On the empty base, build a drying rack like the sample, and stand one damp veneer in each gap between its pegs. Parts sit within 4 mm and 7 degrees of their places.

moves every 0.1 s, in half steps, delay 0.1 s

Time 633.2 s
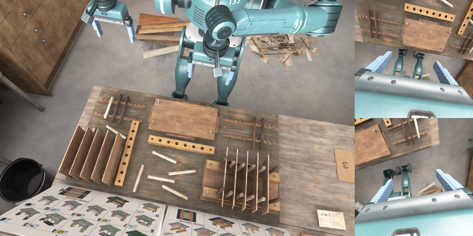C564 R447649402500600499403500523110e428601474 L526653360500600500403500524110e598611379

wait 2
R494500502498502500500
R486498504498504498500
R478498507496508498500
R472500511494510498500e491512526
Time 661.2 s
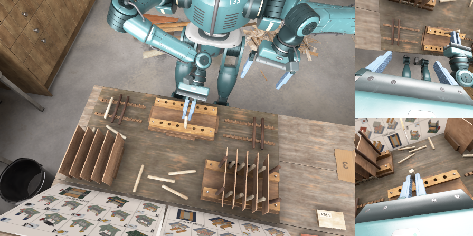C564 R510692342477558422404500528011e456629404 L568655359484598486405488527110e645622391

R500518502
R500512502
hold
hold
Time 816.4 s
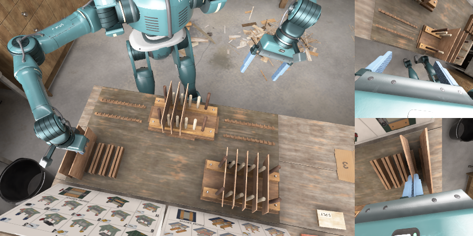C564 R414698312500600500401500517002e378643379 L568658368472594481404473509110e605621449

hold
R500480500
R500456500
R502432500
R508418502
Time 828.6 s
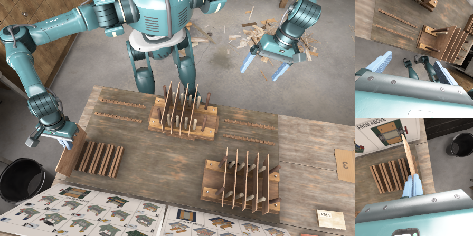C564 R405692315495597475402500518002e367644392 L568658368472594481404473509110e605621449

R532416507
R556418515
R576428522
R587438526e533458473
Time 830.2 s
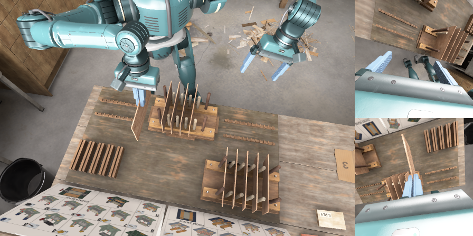C564 R476651337495597474402500518002e406615372 L568658368472594481404473508110e605621449

R603484530
R605488530
R605492530
R603498530
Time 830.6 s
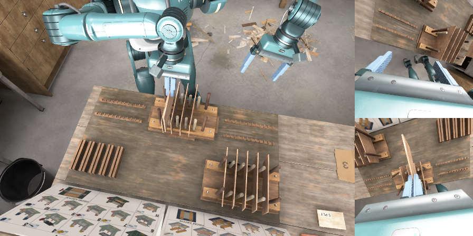C564 R499648344495597475402500518002e426610371 L568658367472594481404473509110e605621449

R603506530
R599516530
R575536524e568508512
R550556515
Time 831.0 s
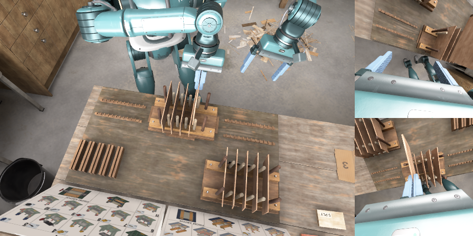C564 R520650351495597475402500518002e447610373 L568658368472594481404473509110e605621449

R522568507
R506572502
R500572500
R498572500
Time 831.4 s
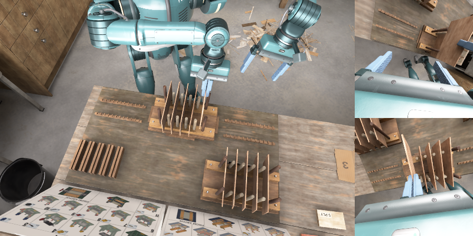C564 R525665352496597474402500518002e452615372 L568658367472594481404473509110e605621449

R498574500
R500572500
R500558500
R500544502
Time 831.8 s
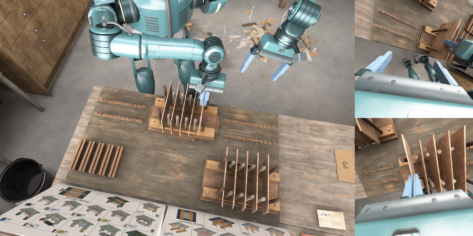C564 R525680352496597474402500518002e452621368 L568658367472594481404473509110e605621449

R498526502
hold
R500500500
R500500500
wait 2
R502510502500500502500
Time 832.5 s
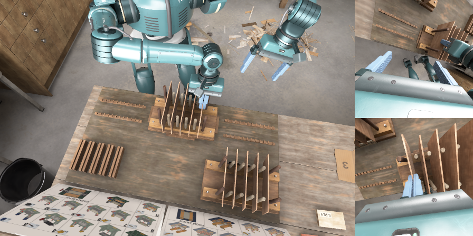C564 R524685352496597474402500518002e452624367 L568658367472594481404473509110e605621449

R502518506498500504500
R502518506
R500512502500500500510
R500506500500500500507
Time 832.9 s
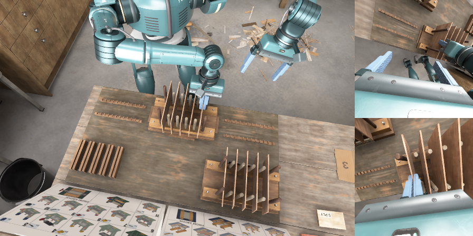C564 R525688353494596473402499518002e453625367 L568658368472594481404473509110e605621449

R500502500500500500500
hold
hold
hold
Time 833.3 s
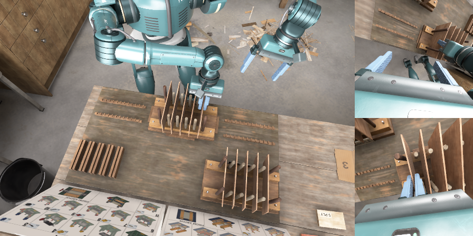C564 R525688353494596474402499518008e453625367 L568658368472594481404473509110e605621449

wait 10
R500500500500500500508
hold
hold
hold
hold
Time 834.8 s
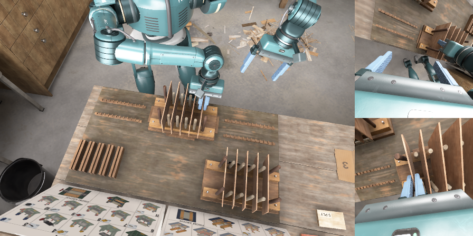C564 R525688353494596474402499518008e453625367 L568658368472594481404473509110e605621449

hold
hold
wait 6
R500480500
R500460500
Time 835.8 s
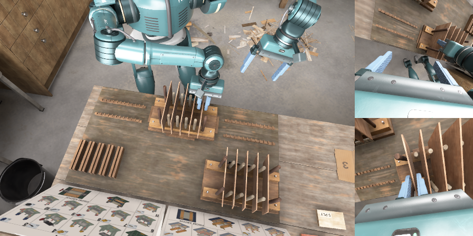C564 R525688353494596474402499518016e453625367 L568658368472594481404473509110e605621449

R500442500e496468512
R496436502500500500540
R488432512500500500540
R475438523500500500540
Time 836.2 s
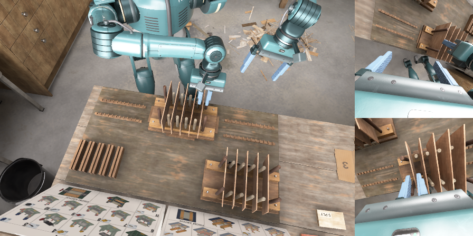C564 R524677353494596473402499518018e452620369 L568658367472594481404473509110e605621449

R461446537500500500533
R451458547
R447470551
R447480551
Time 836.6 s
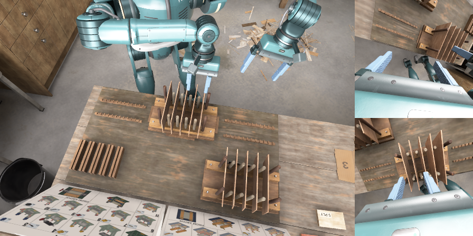C564 R517666360495596473402500518054e444613371 L568658368472594481404473509110e605621449

R457488543
R467494533
R484496518
hold
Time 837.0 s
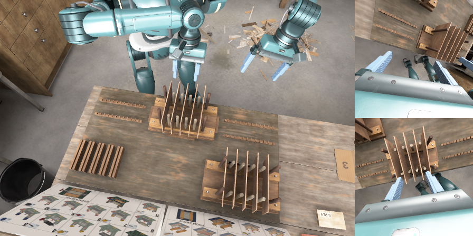C564 R507663370495596473402500518060e436610371 L568658368472594481404473509110e605621449

hold
hold
hold
hold
hold
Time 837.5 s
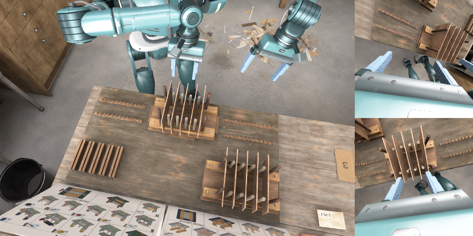C564 R507663370494596473402499518060e435609371 L568658368472594481404473509110e605621449

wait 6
R498500500
hold
hold
hold
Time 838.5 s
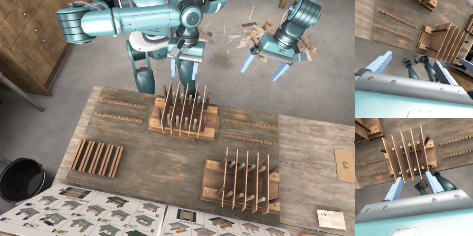C564 R506663370494596473402499518060e435610371 L568658368472594481404473509110e605621449

done
